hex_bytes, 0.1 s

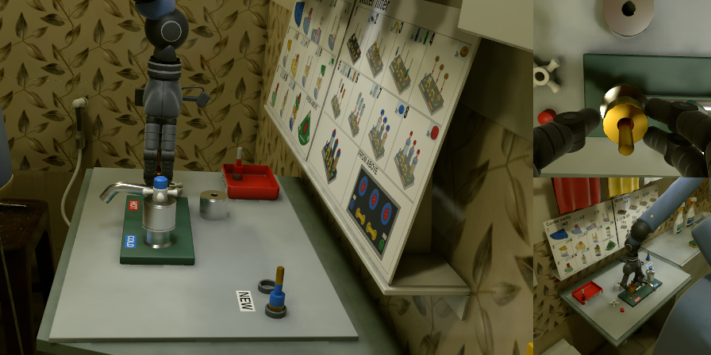R -164 412 1173, -1 100 -1, 13 0 -99, 41, tips 0 -33 177, 15 31 177, -15 32 178. Camera 510, 3 33 94, 100 -10 0

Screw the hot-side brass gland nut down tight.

7FF8048007FE81C596BA8800800800800800800800800800
